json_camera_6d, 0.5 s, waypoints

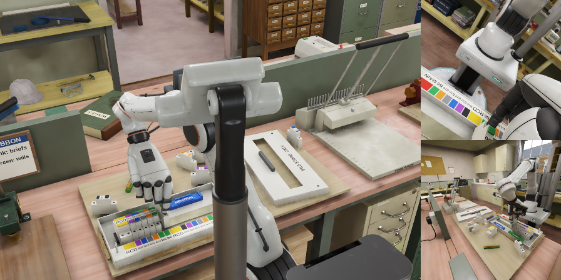R -148 187 1370, 3 85 53, 42 47 -78, 23, tips 21 36 176, 21 96 178, 9 64 89, -14 60 80, -31 59 72. Base. Camera 1009, -3 -84 -53
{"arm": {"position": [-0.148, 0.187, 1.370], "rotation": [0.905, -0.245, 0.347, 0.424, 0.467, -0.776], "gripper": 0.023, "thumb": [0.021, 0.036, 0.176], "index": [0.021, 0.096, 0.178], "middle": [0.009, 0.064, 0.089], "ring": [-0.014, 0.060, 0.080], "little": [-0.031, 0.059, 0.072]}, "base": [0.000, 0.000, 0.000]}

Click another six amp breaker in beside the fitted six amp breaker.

{"arm": {"position": [-0.156, 0.207, 1.380], "rotation": [0.908, -0.241, 0.343, 0.418, 0.463, -0.782], "gripper": 0.007, "thumb": [0.022, 0.051, 0.173], "index": [0.023, 0.080, 0.174], "middle": [0.009, 0.063, 0.090], "ring": [-0.014, 0.060, 0.080], "little": [-0.030, 0.059, 0.073]}, "base": [0.000, 0.000, 0.000]}
